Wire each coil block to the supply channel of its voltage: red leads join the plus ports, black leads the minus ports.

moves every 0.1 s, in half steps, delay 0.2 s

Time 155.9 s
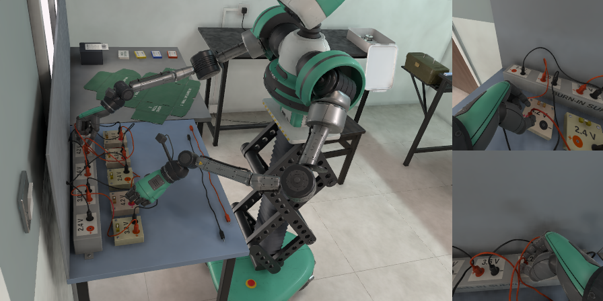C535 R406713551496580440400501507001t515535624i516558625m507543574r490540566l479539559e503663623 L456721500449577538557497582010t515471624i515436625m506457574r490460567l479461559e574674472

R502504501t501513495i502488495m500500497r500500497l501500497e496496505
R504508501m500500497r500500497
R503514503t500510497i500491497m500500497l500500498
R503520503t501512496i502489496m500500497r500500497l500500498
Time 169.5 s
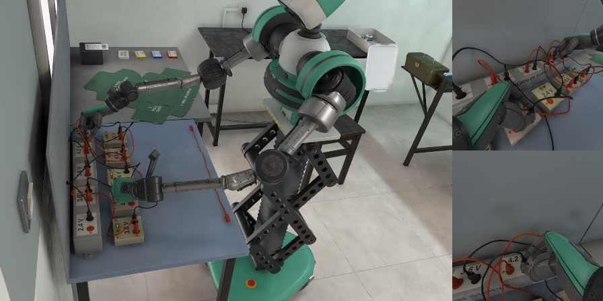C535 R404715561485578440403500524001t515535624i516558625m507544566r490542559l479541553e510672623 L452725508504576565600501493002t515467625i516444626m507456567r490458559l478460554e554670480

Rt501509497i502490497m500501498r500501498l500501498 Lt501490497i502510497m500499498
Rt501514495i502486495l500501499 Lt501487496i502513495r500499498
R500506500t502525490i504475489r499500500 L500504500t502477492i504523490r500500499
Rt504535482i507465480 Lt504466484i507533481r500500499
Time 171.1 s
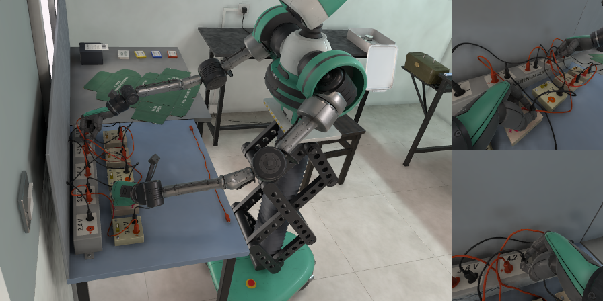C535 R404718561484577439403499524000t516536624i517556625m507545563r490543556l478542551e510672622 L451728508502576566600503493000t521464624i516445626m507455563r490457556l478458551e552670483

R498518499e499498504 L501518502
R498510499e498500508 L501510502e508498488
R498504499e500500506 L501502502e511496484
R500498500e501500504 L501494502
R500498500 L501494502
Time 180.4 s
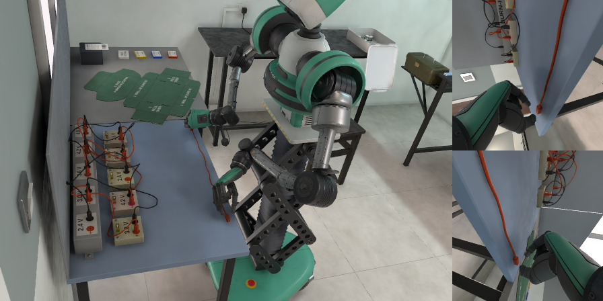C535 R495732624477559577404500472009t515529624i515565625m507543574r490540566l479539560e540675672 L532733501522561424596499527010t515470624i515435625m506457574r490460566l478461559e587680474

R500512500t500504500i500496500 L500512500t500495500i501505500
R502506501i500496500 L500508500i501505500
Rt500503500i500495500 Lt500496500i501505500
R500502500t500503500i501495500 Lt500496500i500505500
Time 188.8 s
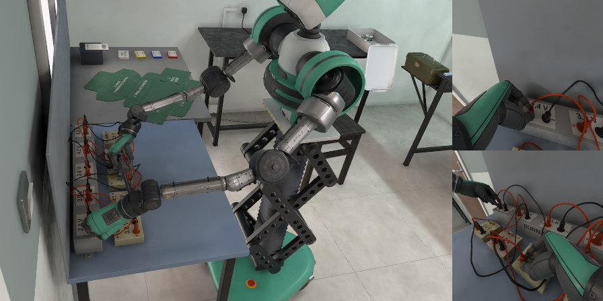C535 R444729531538577449419501441000t517536624i523556626m506545562r490543555l477542550e514675614 L434718461455578543569499572000t515464624i516443626m507455562r490456555l478458550e553668480

Rt503524491i492480490
Rt504526489i495476488
Rt506530487i502470484 Lt504480493i504521491
Rt508534484i505467481r500500501 Lt504477491i505524489
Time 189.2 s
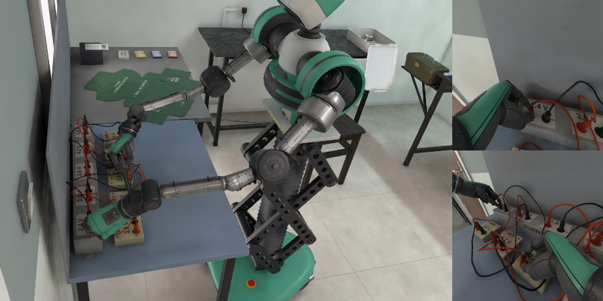C535 R444728531538577449419501441000t511536624i519555626m506545562r490544555l478542550e514675614 L434718461455578544569499572000t515464624i516443626m507455562r490456555l478458550e553668480

Rt509537481i506464478 Lt504475489i505526487
Rt509536482i506465479m500500501l500500501 Lt503485495i503515494
R499506504t508524490i504478489m500499504r500498503l501499503 Lt500498499i500502499
R500506506t506505498i500497497m500497506r500496505l501497504 L501498498t500501500i499499500
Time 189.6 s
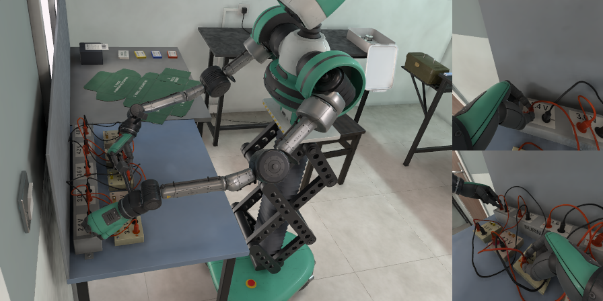C535 R444728531539576448419501441000t510536624i517555626m506545562r490543556l478542551e514675614 L434718461455578544569499572000t515464624i516443625m507455562r490456555l478458550e553668480

Rt505496501i499506500m500499509r500498508l501498507 Lt500502500i499499500
R499502504t505496500i499507500m500500508r500499506l500499504 L500494500t500502500i500498500
R500488500t503496500i499506500m500501506r500500504l500500502 L500482500t500502500i500498500
R501474498i499503500r500500502l500500502 L502472501t500505500i499495500m500501503r500502502l500501501
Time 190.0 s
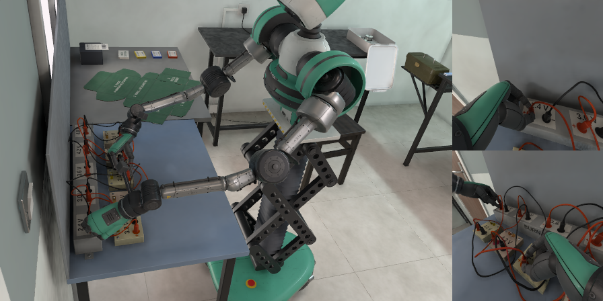C535 R444728531538577449419501441002t514534624i516559625m506543571r490540563l479539557e514675614 L434718461455578544569499572004t515467625i516441626m507455563r490456555l478458550e553668480

R501470498t500499500i500501500m500500501 L502468499t500504500r500501504l501502505
R499474498t499501500i500499500r500500501 L502474501t500502500m499501507r500502507l501503505
Lr500500505l500501504
Lm500500503r500501502l500500502
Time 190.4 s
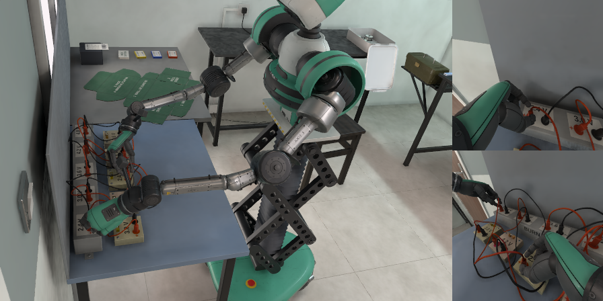C535 R444724531538577449419501441008t516531624i515563625m506544575r490540566l478539559e514675616 L434713460455578543569499572010t515471624i515436626m507456565r490458558l478459553e554667478

L500500500m500500502r500500502l500500502
R500498500 Lm500500502
Lr500500502l500500502
Lm500500502r500500502
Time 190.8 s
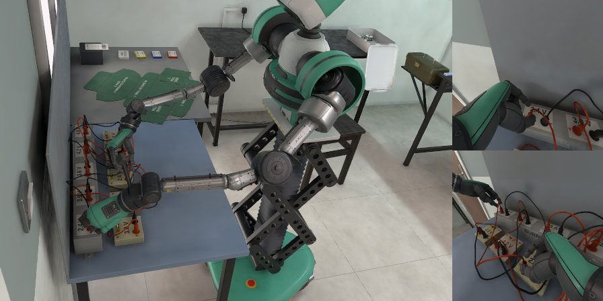C535 R444723531538577449419501441006t515532624i515562625m506544575r490540566l478539559e514675616 L434712461455578544569499572010t515471624i515435626m506456571r490459563l478460557e554667478

R502498501t500503500i500497500 Lm500500502l501500502
R504496501t500504500i500496500 Lm500500502r500501501
R504494499i500496500 Lm500500502r500501501
Rt500501500i500499500 Ll500501501
Rt501506498i501494498m500500498r500500499
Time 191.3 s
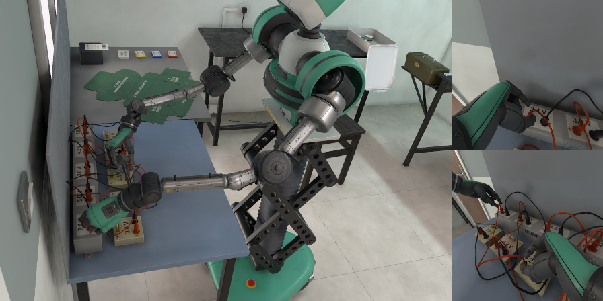C535 R444722531538577449419501441002t515535624i516559625m506544575r490540566l478539559e514675617 L434712461455578544569499572010t515471624i515435626m506457573r490459565l479460559e554667478

R502504499t501513496i502487496m500500497r500500497l501500498
R503510497t502518493i503482493m500500497
R502514499m500500497r500500497l501500497
R502518501t501516494m500500497r500500497
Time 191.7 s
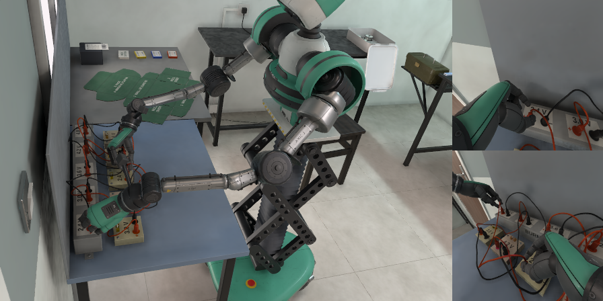C535 R445722530538577449419501441000t516539623i516554624m506544572r490540564l479540558e514676616 L434712461455578544569499572010t515471624i515435626m506457574r490460566l478461560e554667478

Rm500500497l500500498
Rm500500497r500500497l500500498
Rt501516494m500500497l500501498
hold
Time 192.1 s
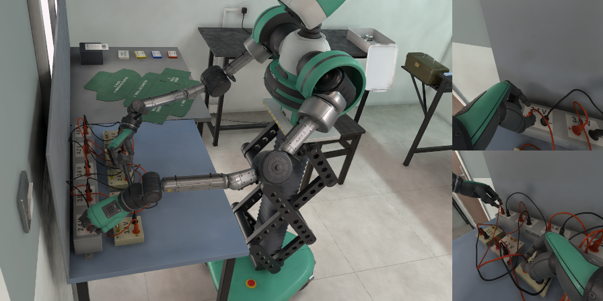C535 R444722530538576448419500441000t516539623i516554624m507544569r490540561l479540555e514675616 L434711461455578544569499572010t515471624i515435626m506457574r490460566l478461560e554667478

Rm500500497r500501497l500501498
R505518504
R507520504
R507528504m500501498r500501499l500501498
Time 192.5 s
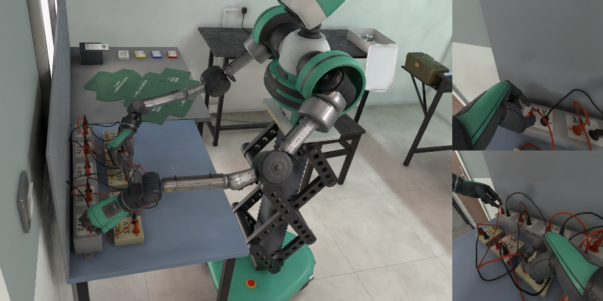C535 R444722530538576448419500441000t516540623i516554624m507544566r490541558l479541553e514675616 L434711461455578544569499572010t515471624i515435626m506457574r490460566l478461560e554667478

R507536504
R505544504
R505546504i503484493m500500499r499501499
R505546505
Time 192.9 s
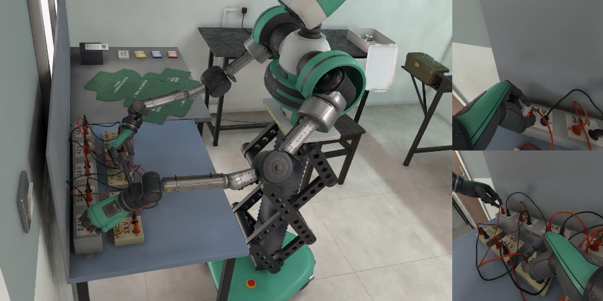C535 R445724530538576447419499441000t516539623i516554624m507545563r490542557l478542551e515676615 L434711461455578544569499572010t515471624i515435626m506457574r490460566l478461560e554667478

hold
R507532506505498497500
R507516506i502487495r500501500
R505500506t497512495i501491496m500500502r500500501l500499501
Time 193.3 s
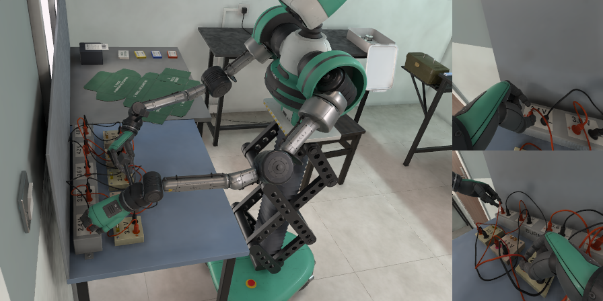C535 R445724530537576447419498441000t520539623i517552623m507545562r490542556l478542551e514675615 L434711461455578543569500572010t515471624i515435626m506457574r490460566l478461560e554667478

R505486506t496501499i499501500m500500504r501497503l501497503e499500518
R503482505t496492501i498510501m500497508r500498506l501498507
Rt498489501i499511501m499499508r500499505l501499507
Rt499490501i499510501r500500503l500500505 L501498502
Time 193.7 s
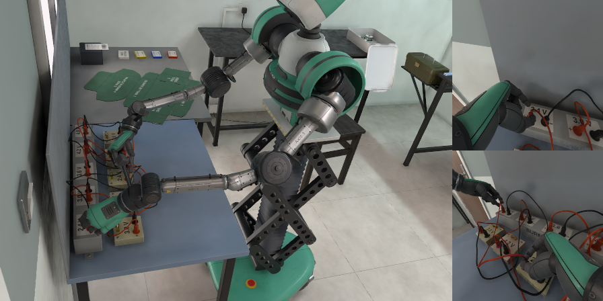C535 R445723530539577449420501440000t517539623i516555624m507545565r490540558l478540553e514676617 L434712460456578544569499572010t515471624i515435626m506457574r490460566l478461560e554667478

Rt499495501i499504501m500501503r500500502l500500502
Rm500500502r500500502l500500501
Rr500500502
R500498500t500501500m500500501r500500502 L500498500
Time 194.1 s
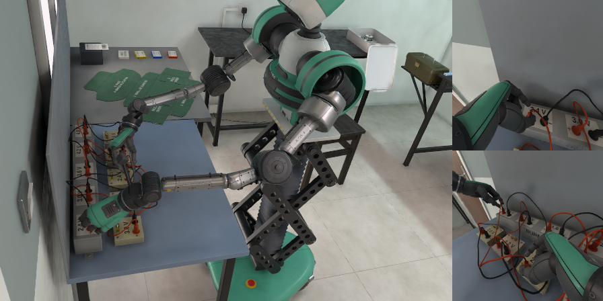C535 R445722531538577449420501441011t515529624i515565625m506544573r490540563l478539559e514676618 L434712461455578544569499572010t515471624i515435626m506457574r490460566l478461560e554667478

R497476503m500500501r500500502 L505484497
R493448509 L509466492
R492418514 L513448489
R491402518 L515438490
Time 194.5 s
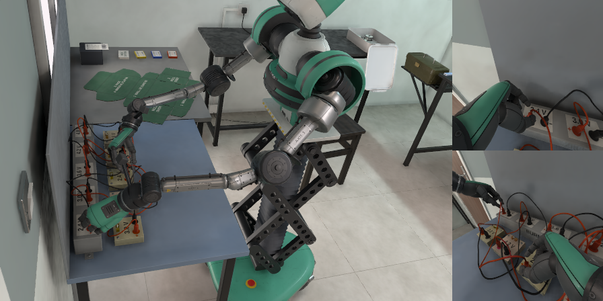C535 R445719531539577449420501440010t515529625i515565626m506544574r490540565l478539559e514675619 L434710460455578544569499572010t515471624i515435626m506457574r490460566l478461560e556667477

R492394527 L521432492
R497398541 L528434496
R504424566 L547452503
R510456590 L566472509
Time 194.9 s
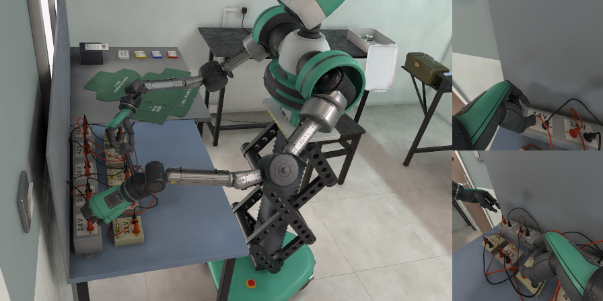C535 R443700535538577449419500441010t515529625i515565626m506544574r490540566l478539559e511673626 L438697458455578543569499572010t515471624i515435626m506457574r490460566l478461560e560666472

R513484608 L578490512
R513496614 L580496512
R513502614 L582500513e585502470
R513502614 L582500511e587494471
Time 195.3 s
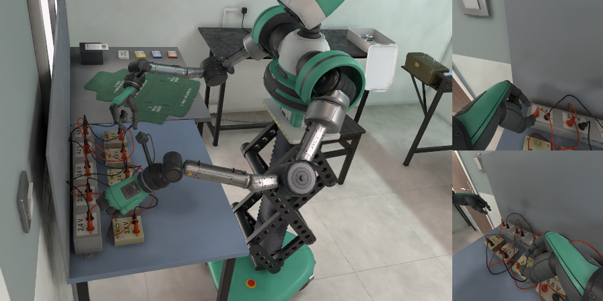C535 R445691553538577449419500441010t515529625i515565626m506544574r490540566l478539559e515675641 L451692460455578543569500572010t515471624i515435626m506457574r490460566l478461560e575669466

R512502612 L580500511e584488474
R510502609 L578500512
R511502599 L571500512
R509500586 L562502509
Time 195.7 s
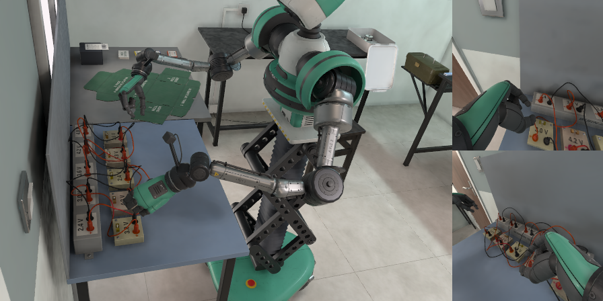C535 R448691576538577449420500441010t515529625i515565626m506544574r490540566l478539559e521675655 L467692462455578543569499572010t515471624i515435626m506457574r490460566l478461560e592667461

R507500569 L550502508
R505500555 L540502505
R505502535 L524500503
hold
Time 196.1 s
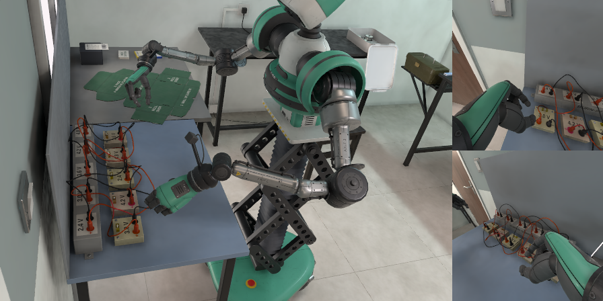C535 R450691592538577449420500441010t515529625i515565626m506544574r490540566l478539559e526674663 L479692464455578544569499572010t515471624i515435626m506457574r490460566l478461560e604663459

R499500502
hold
hold
hold
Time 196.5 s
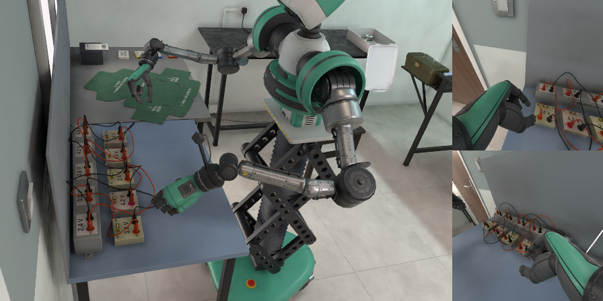C535 R450691596539577449420500440010t515529625i515565626m506544574r490540566l478539559e527674664 L481692464456578544569499572010t515471624i515435626m506457574r490460566l478461560e605663459

hold
hold
hold
hold
